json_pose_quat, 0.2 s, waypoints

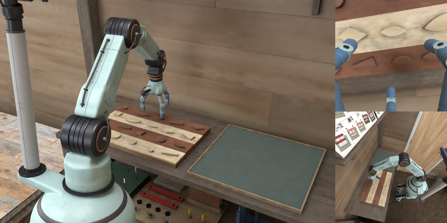R 547 113 109, 1 1 -100, 62 78 1, 117, tips 0 -66 147, 56 33 147, -59 34 147. Base. Camera -700 -723 904, 75 47 -48, 52 -86 -3
{"arm": {"position": [0.547, 0.113, 0.109], "rotation": [0.002, 0.330, 0.944, 0.005], "gripper": 0.117, "thumb": [0.000, -0.066, 0.147], "index": [0.056, 0.033, 0.147], "middle": [-0.059, 0.034, 0.147]}, "base": [0.000, 0.000, 0.000]}

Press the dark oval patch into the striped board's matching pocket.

{"arm": {"position": [0.522, 0.075, 0.136], "rotation": [0.000, 0.372, 0.928, 0.000], "gripper": 0.120, "thumb": [0.000, -0.068, 0.147], "index": [0.059, 0.034, 0.147], "middle": [-0.060, 0.034, 0.146]}}
